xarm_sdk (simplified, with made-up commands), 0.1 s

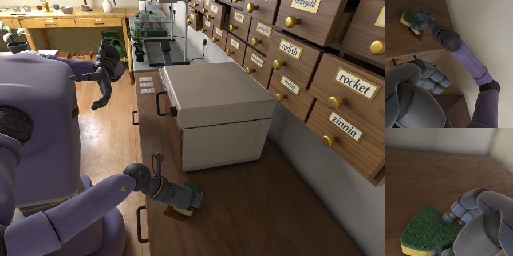R 537 -460 22, 34 33 -88, 69 -73 0, 35, tips 18 17 105, 26 67 106, 7 67 106. L 311 -190 289, -80 -60 2, -46 64 61, 83, tips 17 11 104, 26 -92 107, 7 -92 107. Camera 384 -832 599, 31 73 -61, 93 -37 3
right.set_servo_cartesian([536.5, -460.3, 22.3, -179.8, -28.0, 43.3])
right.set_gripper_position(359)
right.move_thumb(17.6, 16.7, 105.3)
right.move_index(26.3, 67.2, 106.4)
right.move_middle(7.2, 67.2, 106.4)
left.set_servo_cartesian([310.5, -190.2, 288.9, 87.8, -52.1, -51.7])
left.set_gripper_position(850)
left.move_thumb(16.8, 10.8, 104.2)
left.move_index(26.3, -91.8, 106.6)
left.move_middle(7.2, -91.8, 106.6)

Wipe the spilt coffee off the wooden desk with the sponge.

right.set_servo_cartesian([512.3, -433.3, 18.7, -179.1, -27.9, 43.1])
right.set_gripper_position(224)
right.move_thumb(16.6, 19.7, 105.3)
right.move_index(26.3, 62.2, 106.3)
right.move_middle(7.2, 64.2, 106.4)
left.set_servo_cartesian([310.7, -190.3, 288.8, 87.8, -52.1, -51.7])
